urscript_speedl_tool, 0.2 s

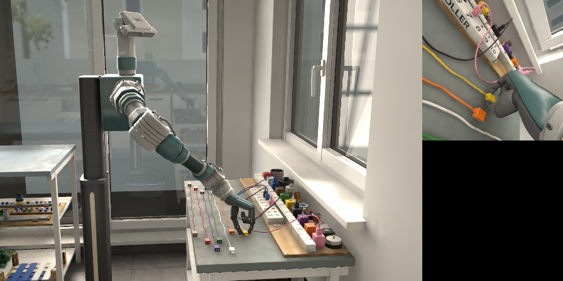R 123 619 1441, 8 95 -29, 99 -5 11, 8, tips 13 30 123, 16 62 125, 7 44 69, -10 41 61, -22 39 55. Base. Camera 1434, 0 20 98, 100 -1 0

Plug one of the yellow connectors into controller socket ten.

speedl(in_tool([0.008, 0.001, 0.000, 0.03, -0.62, -0.04]), a=5)
rq_move(230)
set_thumb([0.000, 0.000, 0.000])
set_index([0.000, 0.000, 0.000])
set_middle([0.000, 0.000, 0.000])
set_ring([0.000, 0.000, 0.000])
set_little([0.000, 0.000, 0.000])
set_base([0.000, 0.000, 0.00])
